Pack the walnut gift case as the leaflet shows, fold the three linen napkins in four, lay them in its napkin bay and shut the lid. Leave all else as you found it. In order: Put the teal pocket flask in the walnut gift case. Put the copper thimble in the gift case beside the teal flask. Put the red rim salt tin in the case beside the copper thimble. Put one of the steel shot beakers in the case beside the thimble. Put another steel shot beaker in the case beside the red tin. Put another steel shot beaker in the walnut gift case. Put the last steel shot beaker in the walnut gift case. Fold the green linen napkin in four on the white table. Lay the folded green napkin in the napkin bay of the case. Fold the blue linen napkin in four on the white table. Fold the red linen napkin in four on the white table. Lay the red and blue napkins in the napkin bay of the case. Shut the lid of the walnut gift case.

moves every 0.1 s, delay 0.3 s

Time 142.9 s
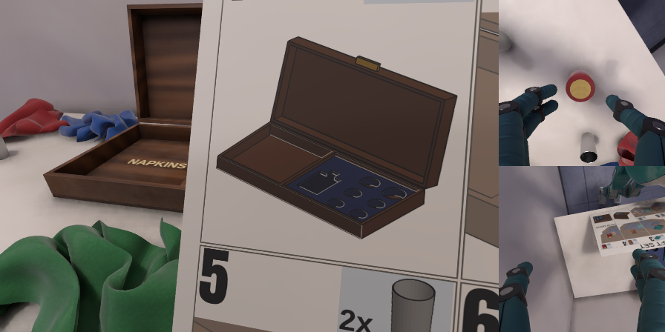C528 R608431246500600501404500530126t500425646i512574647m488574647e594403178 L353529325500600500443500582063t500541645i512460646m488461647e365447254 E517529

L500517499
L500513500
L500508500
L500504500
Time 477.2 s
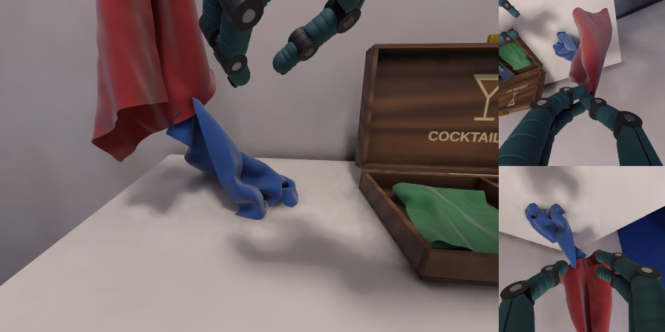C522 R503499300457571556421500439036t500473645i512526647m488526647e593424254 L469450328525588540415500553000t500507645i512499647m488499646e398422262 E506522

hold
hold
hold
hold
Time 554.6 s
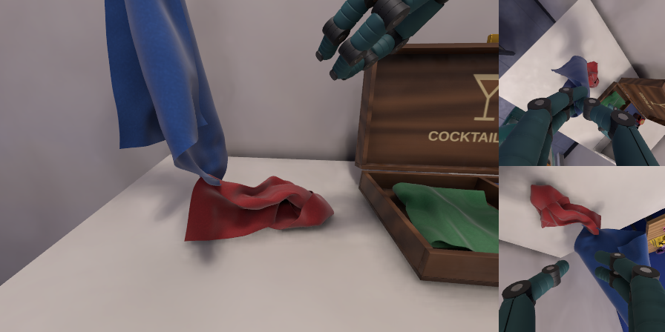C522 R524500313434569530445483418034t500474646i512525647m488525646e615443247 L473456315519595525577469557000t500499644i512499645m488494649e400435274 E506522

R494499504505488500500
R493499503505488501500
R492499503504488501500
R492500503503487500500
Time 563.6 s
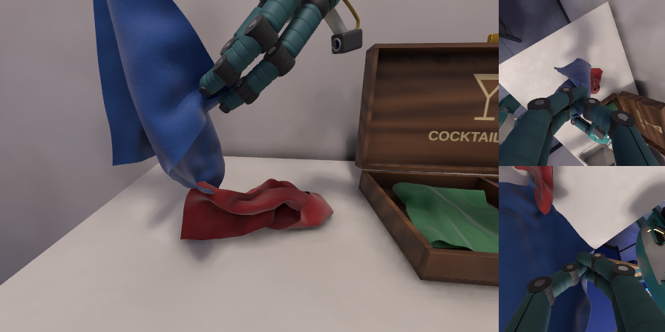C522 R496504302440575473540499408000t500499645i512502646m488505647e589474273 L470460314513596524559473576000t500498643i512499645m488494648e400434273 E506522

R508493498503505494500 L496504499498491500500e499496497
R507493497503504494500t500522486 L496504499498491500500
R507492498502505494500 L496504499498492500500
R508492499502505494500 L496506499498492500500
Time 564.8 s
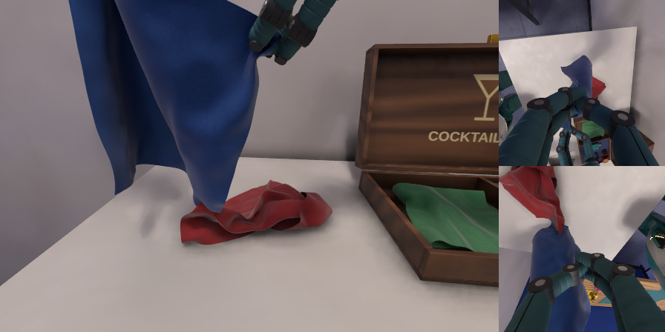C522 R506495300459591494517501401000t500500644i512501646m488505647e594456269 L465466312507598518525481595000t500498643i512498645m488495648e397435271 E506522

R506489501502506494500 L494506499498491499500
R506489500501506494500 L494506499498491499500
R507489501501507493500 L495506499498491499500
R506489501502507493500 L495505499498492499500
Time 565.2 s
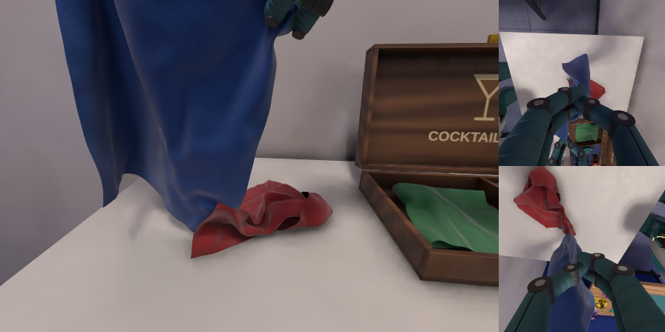C522 R509490301466594499508502400000t500500644i512501646m488506647e593450268 L462469312507599516512484598000t500498643i512498645m488495648e395436271 E506522

R506489501502506494500 L495505499498492499500
R506490500502506494500 L495506498499491499500
R506490501501506494500 L495507498499491499500
R506489501501506494500 L494506499498491499500
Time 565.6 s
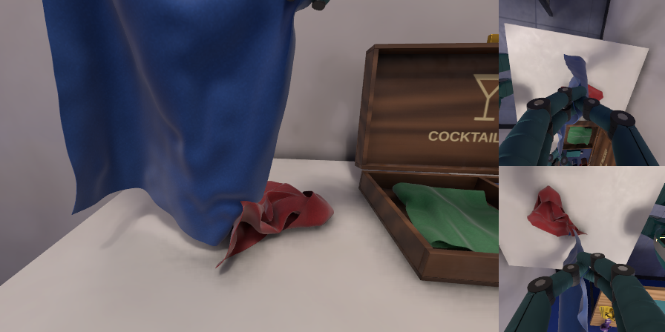C522 R512485301476597504498504400000t500500644i512501646m488506647e591445267 L460472311506599513499487599000t500498643i512498645m488495648e393437270 E506522

R506489501502506494500 L494506499498492499500
R506490500502506494500e494485496 L495506499498492499500
R506490500501506494500 L495506499498492499500
R505492501501505495500 L496504499499494499500
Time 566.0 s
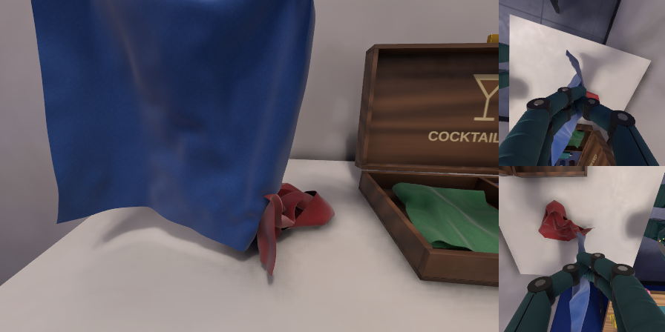C522 R515481302485599508490507401000t500500644i512501646m488506647e589440266 L457474311506599512486489598000t500498643i512498645m488495648e391438269 E506522

R502496501501503497500 L498502500499496500500
R501498500 L499501500
hold
L500500500
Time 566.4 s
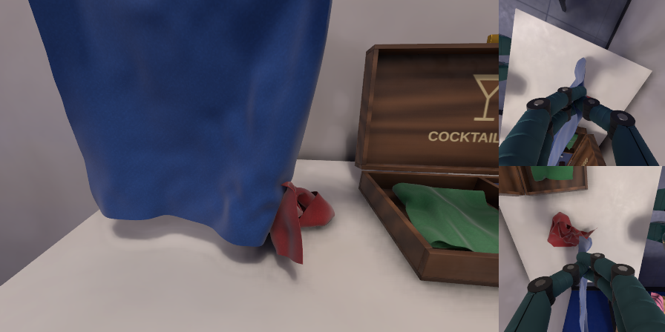C522 R517478302492599511483509402000t500500644i512501646m488506647e587436265 L456476310506599510477491597000t500498643i512498645m488495648e390439268 E506522

hold
hold
hold
hold
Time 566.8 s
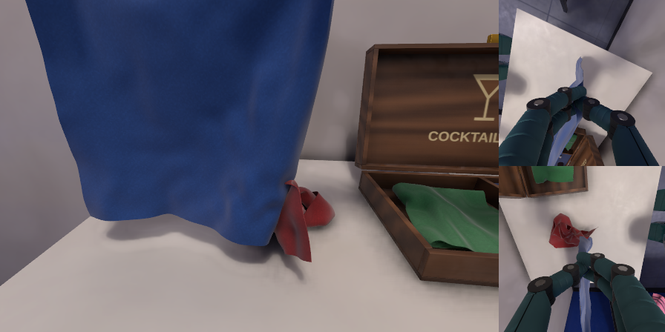C522 R517477302493599511483509402000t500500644i512501646m488506647e587435265 L456476310506599510477491597000t500498643i512498645m488495648e390439268 E506522

hold
hold
hold
hold
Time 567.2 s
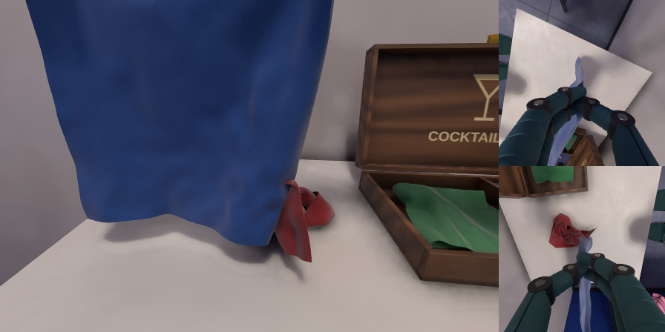C522 R517477302493599511483509402000t500500644i512501646m488506647e587435265 L456476310506599510477491597000t500498643i512498645m488495648e390439268 E506522

hold
hold
hold
hold
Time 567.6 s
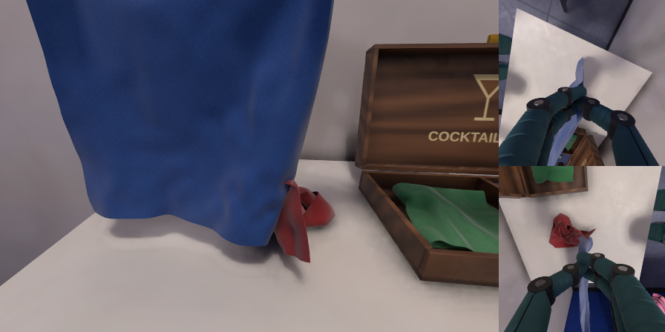C522 R517477302493599511483509402000t500500644i512501646m488506647e587435265 L456476310506599510477491597000t500498643i512498645m488495648e390439268 E506522

hold
hold
hold
R500497500 L500497500
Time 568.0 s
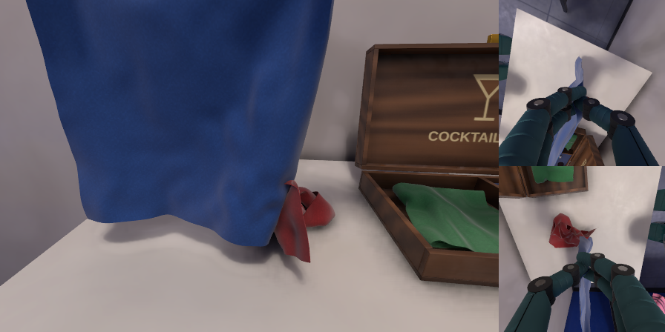C522 R517477302493599511483509402000t500500644i512501646m488506647e587435265 L456476310506599510477491597000t500498643i512498645m488495648e390439268 E506522

R501492500 L500492499
R501485499 L500485499e502492497
R502479499 L501479498
R502474499 L501474498500501500500
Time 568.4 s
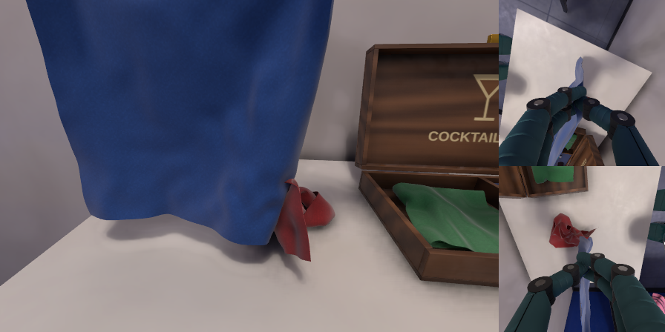C522 R517476302493599511483509402000t500500644i512501646m488506647e587435265 L456475310506599510477492597000t500498643i512498645m488495648e390438268 E506522

R502472499 L500472498
R502470498 L500470498500501500500
R502469498 L501469498
R503470497e493485493 L502470497500501500500e509484497
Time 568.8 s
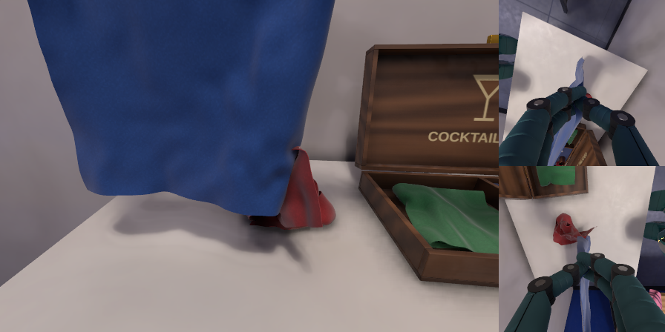C522 R518461304492599510484509402000t500500644i512501646m488506647e585426267 L455460312506599510477491597000t500498643i512498645m488495648e393429270 E506522

R504471496e494484492 L503471496e509479492
R506472494e497480487 L504472493e509478490
R508474492500500499500e499480485 L506473491e510480491
R510475489e502482484 L509475489e510483493
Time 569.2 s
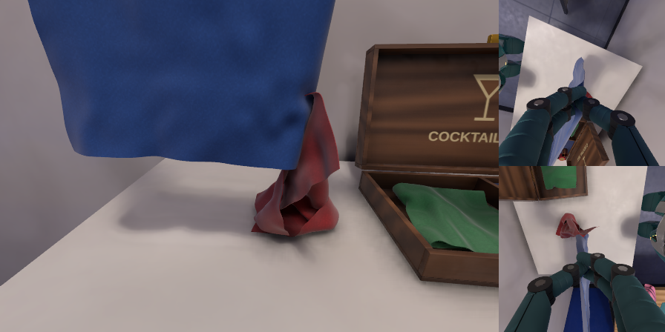C522 R519452300492599511483509402000t500500644i512501646m488506647e583425260 L457451308506599510479492597000t500498643i512498645m488495648e397427266 E506522

R512479487e505484483 L510479487500501500500e510483494
R513481486e508488484 L512482486e509484491
R514483485 L513482485e509485493
R514485484 L513484485500499500500e509489496
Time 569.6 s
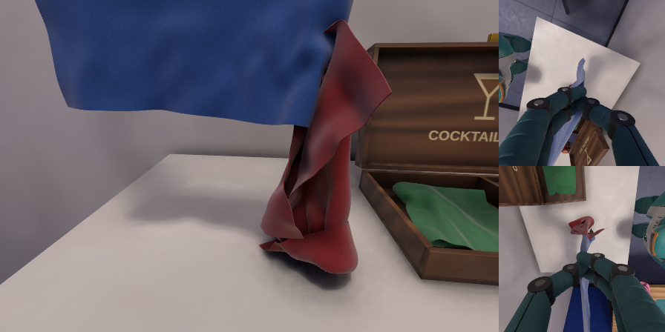C522 R523441296493599510484509402000t500500644i512501646m488506647e583416254 L460440303506599510480492598000t500498643i512498645m488495648e401419263 E506522

R515485484e511492486 L514485485e510491498
R514485484e509489482 L514485484e511490496
R515486485e509492485 L514487484
R516486485500501500500e510495487 L515486485
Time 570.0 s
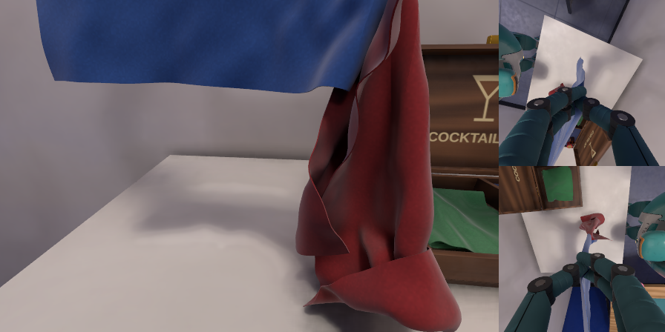C522 R529430292492599511484509402000t500500644i512501646m488506647e588409251 L466429299506599510479491597000t500498643i512498645m488495648e406409262 E506522

R517490486e512498489 L517489486
R519494488e513502490 L518493488
R519495489e513502490 L518495489
R519496490e513502490 L518497490
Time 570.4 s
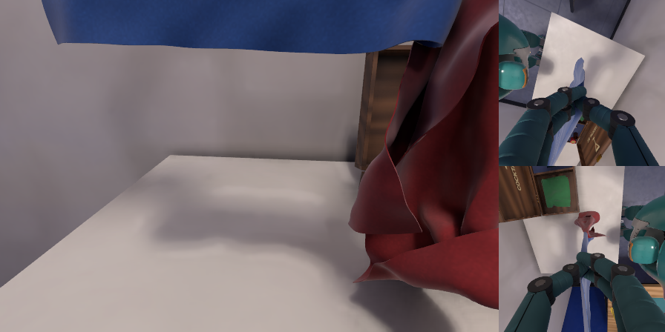C522 R535425285492599511484509402000t500500644i512501646m488506647e592407245 L472424292506599510479491597000t500498643i512498645m488495648e411405261 E506522

R519497490 L518498491
R518497490 L518497490
R519503492 L518502492
R519502493e512502488 L518502493
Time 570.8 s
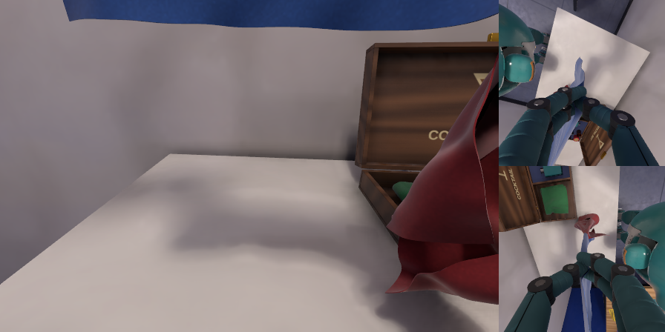C522 R544427277492599511483510402000t500500644i512501646m488506647e598412237 L481426285506599510480491598000t500498643i512498645m488495648e417407258 E506522

R518501494e511500485 L517501494
R514500495e508500489 L513501495
R509499496e505500493 L508499496
R504500498 L504500498
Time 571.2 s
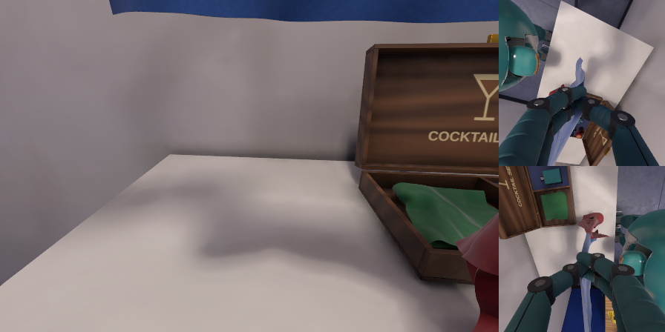C522 R552428274492599510483509402000t500500644i512501646m488506647e604414232 L489427282506599510480492598000t500498643i512498645m488495648e422406259 E506522

hold
hold
L499499501
hold
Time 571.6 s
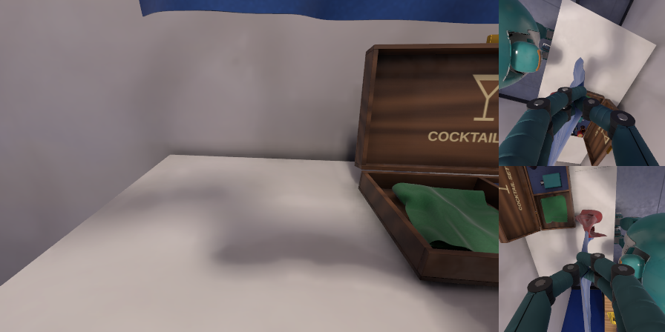C522 R554428273492599511483509402000t500500644i512501646m488506647e605414230 L491427281506599510480492598000t500498643i512498645m488495648e424405259 E506522

hold
hold
hold
hold
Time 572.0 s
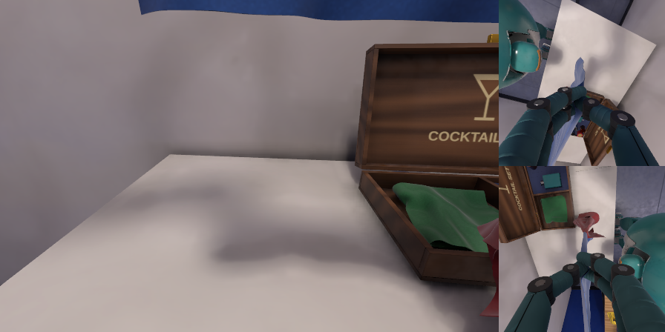C522 R554428273492599511483509402000t500500644i512501646m488506647e605414230 L491427281506599510480492598000t500498643i512498645m488495648e424405259 E506522

E495507
E479528
E460554
E447572
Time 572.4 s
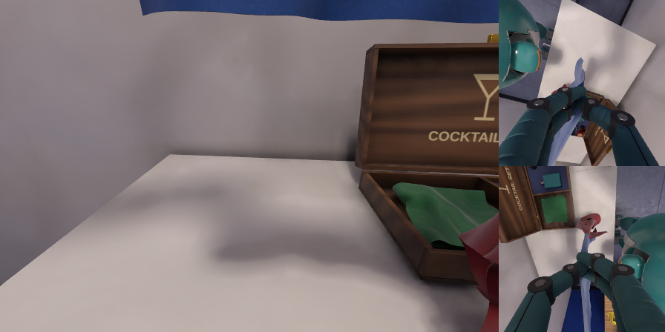C522 R554428273492599511483509402000t500500644i512501646m488506647e605414230 L491427281506599510480492598000t500498643i512498645m488495648e424405259 E506522

E449569
E466546
hold
hold
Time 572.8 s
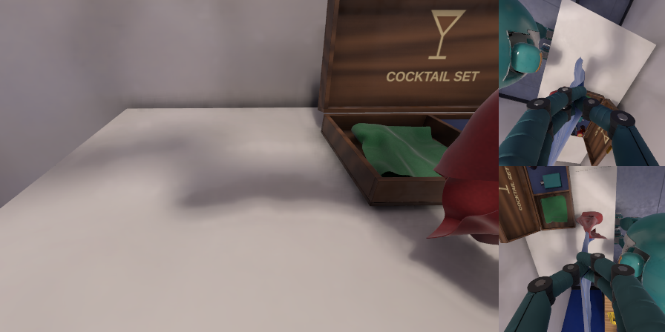C532 R547422284491599509497509400000t500500644i512501646m488506647e604408248 L484421283505599511467492594000t500498643i512498645m488495648e420399251 E495537

hold
hold
hold
hold
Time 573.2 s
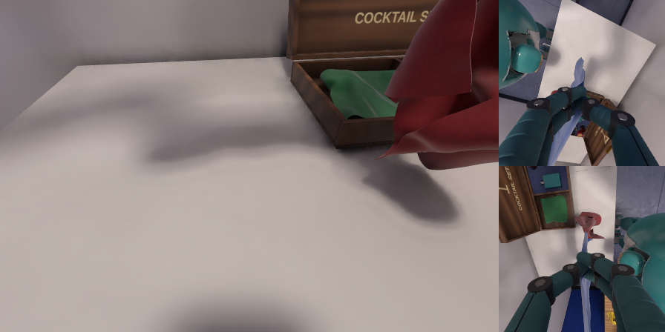C541 R539417295490599508509509401000t500500644i512501646m488506647e600402267 L476416286504599511455492589000t500498643i512498645m488495648e417394248 E491541

hold
hold
hold
hold
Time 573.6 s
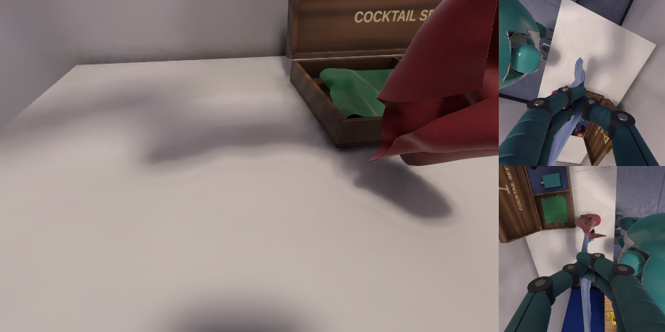C541 R539417295490599508509509401000t500500644i512501646m488506647e600402267 L476415286504599511455492589000t500498643i512498645m488495648e417394248 E491541

hold
hold
hold
hold
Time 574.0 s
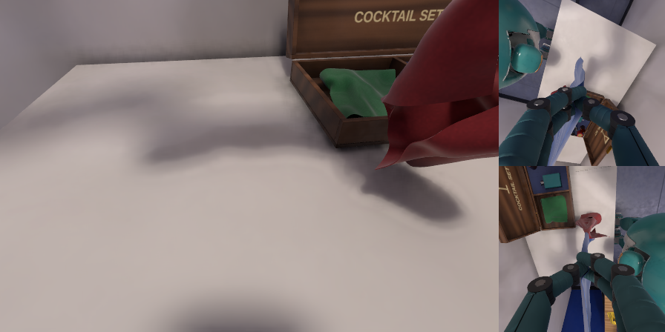C541 R539417295490599508509509401000t500500644i512501646m488506647e600402267 L476415286504599511455492589000t500498643i512498645m488495648e417394248 E491541

R500504500 L500504500
R500508500 L500508500
R501513501 L499513500
R500516501 L499517500e492503499
R500519501 L499519501
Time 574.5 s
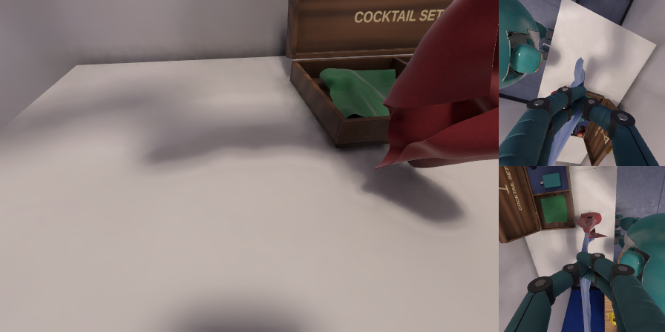C541 R539418295490599508509509401000t500500644i512501646m488506647e601403267 L476417286504599511455492589000t500498643i512498645m488495648e416394248 E491541

R500520500 L499519500
R499520500 L498520500
R497519500 L496520500
R494519500e503503500 L493519500
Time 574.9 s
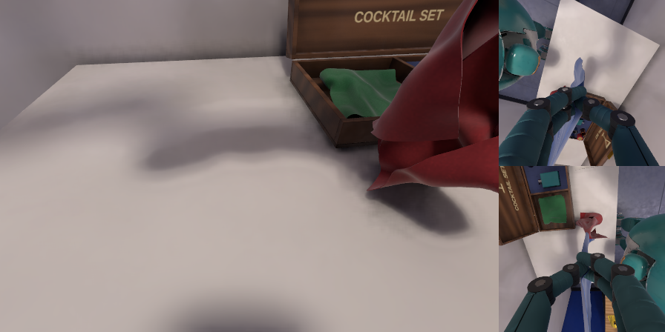C541 R539426295490599508509509401000t500500644i512501646m488506647e604406268 L476425287504599511455492589000t500498643i512498645m488495648e413396248 E491541

R492518500 L491518500e487505496
R489516499 L488517499e487505496
R487515499 L487514498
R486515500 L486515499
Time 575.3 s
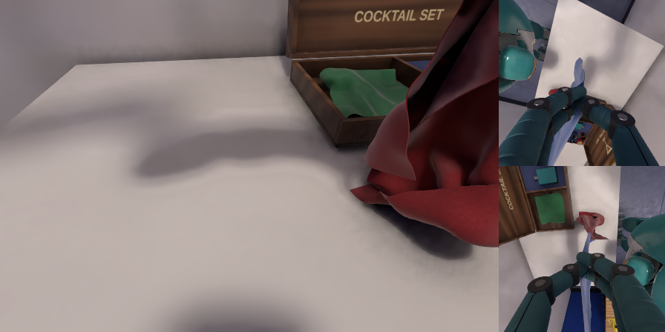C541 R537434295490599508509509401000t500500644i512501646m488506647e605408268 L474433287504599511455492589000t500498643i512498645m488495648e408399248 E491541

R486514500 L485514499
R486514499 L485513499
R485514498 L485513499
R485514499 L485514499
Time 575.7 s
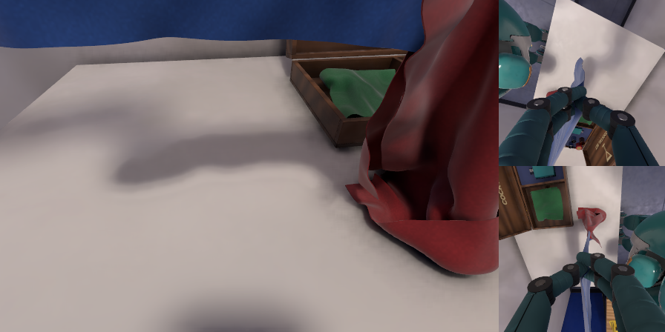C541 R531441295490599508509509401000t500500644i512501646m488506647e603408271 L468440286504599511455492589000t500498643i512498645m488495648e402403247 E491541

R485514499 L485514499
R486513499 L485514499500500500500
R486513499 L485513499
R485513499500499500500e490498505 L485512499e487506492
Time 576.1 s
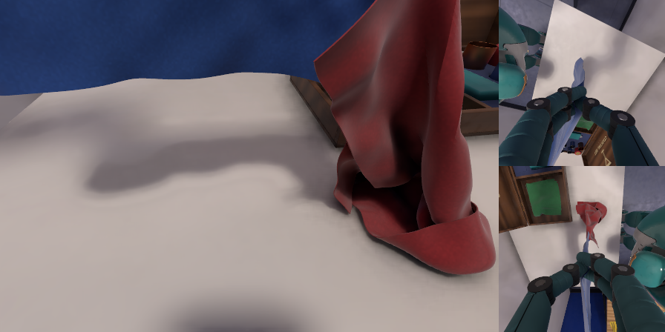C541 R524447295490599508509509401000t500500644i512501646m488506647e600408274 L462446286504599511455492589000t500498643i512498645m488495648e396406245 E491541

R485513499 L485512499e488506491
R485512499 L485512499e488506491
R486512500 L485512499
R486511500 L486511500
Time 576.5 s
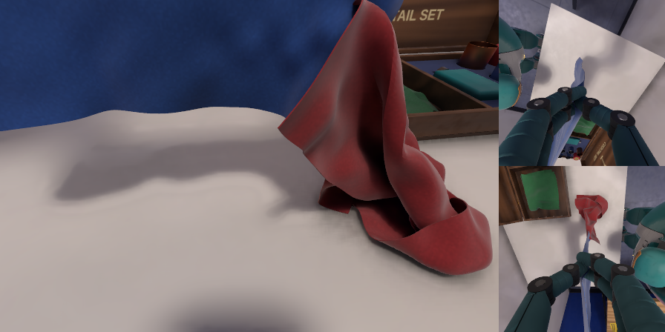C541 R518452294490599508510509401000t500500644i512501646m488506648e595408276 L455451286504599512455491589000t500498643i512498645m488495648e390409242 E491541

R486511500 L486511500
R485511500 L485510500
R485511500 L485510500
R485511500 L485511500
